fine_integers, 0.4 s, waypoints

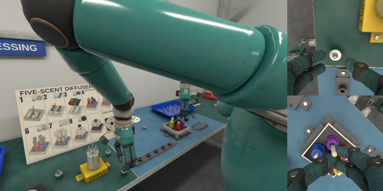R 425 -122 121, -6 2 -100, -69 72 5, 0, tips 0 -7 145, 12 9 147, -12 5 145. L 364 296 54, -5 0 -100, 100 -5 -5, 29, tips 0 24 145, 12 -22 147, -12 -22 147. Base. Camera 2 522 436, 74 -61 -28, -63 -78 5
42463,-12185,12119,11490,-28747,-611,0,0,-705,14518,1152,893,14708,-1152,462,14546,36440,29601,5418,-22430,-21433,571,2890,0,2364,14511,1152,-2240,14672,-1151,-2232,14654,0,0,0

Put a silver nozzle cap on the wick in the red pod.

42578,-12115,11989,11402,-28537,-775,0,0,-341,14358,1152,401,14490,-1151,431,14493,36439,29628,5434,-22432,-21435,566,2899,0,2375,14508,1152,-2293,14668,-1152,-2243,14649,-5,-3,1
